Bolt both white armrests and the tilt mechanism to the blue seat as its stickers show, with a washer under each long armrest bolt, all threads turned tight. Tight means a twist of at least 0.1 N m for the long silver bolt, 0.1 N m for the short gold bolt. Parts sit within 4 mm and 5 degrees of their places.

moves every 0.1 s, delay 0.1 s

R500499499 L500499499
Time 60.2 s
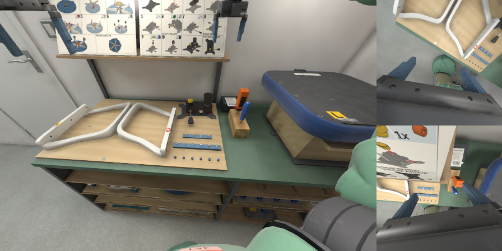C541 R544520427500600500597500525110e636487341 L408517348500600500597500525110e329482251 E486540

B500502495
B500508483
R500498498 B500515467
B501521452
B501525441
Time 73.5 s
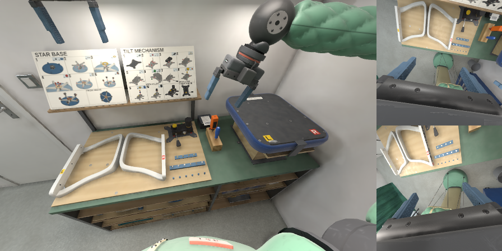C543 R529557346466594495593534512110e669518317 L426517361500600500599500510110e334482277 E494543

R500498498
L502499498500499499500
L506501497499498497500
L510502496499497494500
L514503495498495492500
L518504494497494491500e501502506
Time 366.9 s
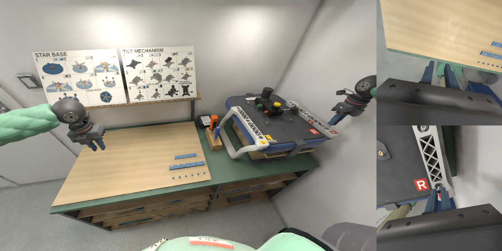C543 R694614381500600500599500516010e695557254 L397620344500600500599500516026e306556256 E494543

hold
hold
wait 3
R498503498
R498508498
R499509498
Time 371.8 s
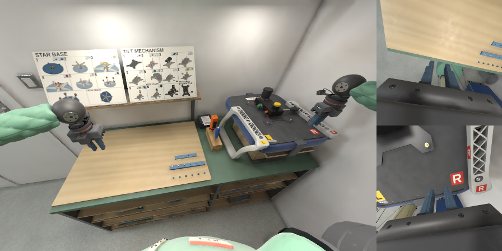C543 R659612377501600500599500516024e695556257 L397620344500600500599500516026e307556256 E494543

R438495494
R438496494
R437496494
R438497494
R438498493
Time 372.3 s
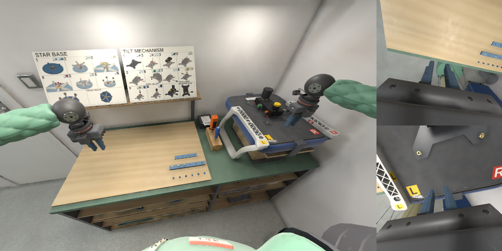C543 R626610374500600500599500516024e694551270 L397620344500600500599500516026e307556256 E494543

R437499493e489485541
R438500494e487483546
R439502494e484483549
R440507493e481485551
R441512494e479486552
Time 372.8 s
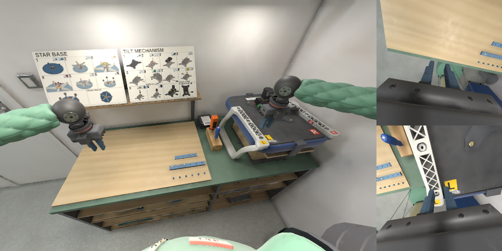C543 R592612371501600500599499516024e687544293 L397620344500600500599500516026e307556255 E494543

R443518494e475489554
R445524494e471492555
R448529494
R449533494
R451534495
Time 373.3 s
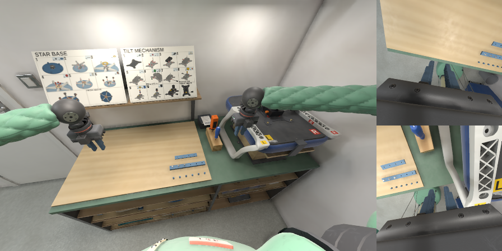C543 R562624368501600499599499516024e672540320 L397619343500600500599500516026e307556255 E494543

R452537494e459509553
R453537494
R453538494
R455538495e456520543
R455538495e453522541
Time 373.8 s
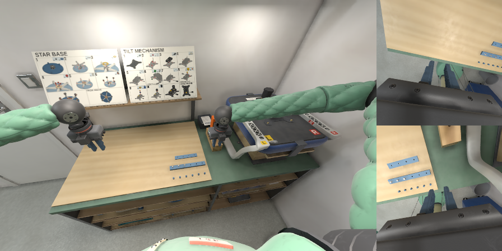C543 R536646365501600499599500516024e650548345 L397620343500600500599500516026e308556255 E494543

R454539494e451527538
R455538494e450528534
R455539494e449529531
R455539495
R456538495
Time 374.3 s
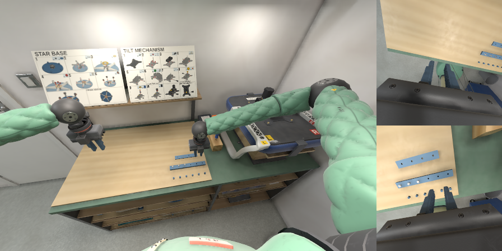C543 R511667363500600499599500516024e623562363 L397619343500600500599500516026e308556255 E494543

R462531496
R469527495e461522513
R484514497e477511507
R495503498e492506502
hold
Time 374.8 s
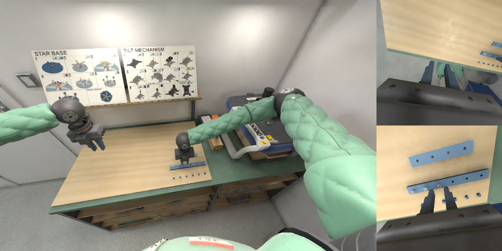C543 R496681361500600500599500516024e609572368 L398620343500600500599500516026e309556254 E494543

R502498500
hold
hold
R501499500
R503499501
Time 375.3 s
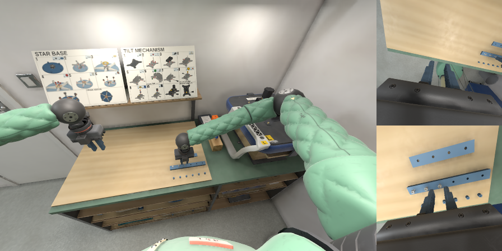C543 R495681361500600500599500516024e609572368 L398620343500600500599500516026e308556255 E494543

hold
hold
R501499499
hold
hold
hold
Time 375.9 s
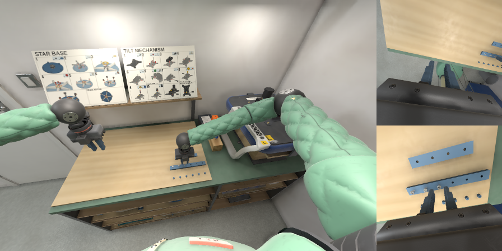C543 R496681362500600500599500516024e610572368 L398620343500600500599500516026e308556255 E494543

hold
hold
hold
hold
hold
R501499498
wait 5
R501506500
R501514500
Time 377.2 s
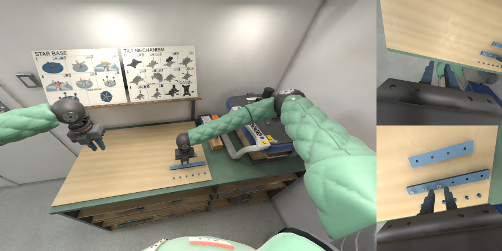C543 R496683361500600500599500516024e610573368 L398620343500600500599500516026e308556255 E494543

R501514499
R501509499
R501504499
R501501499
hold
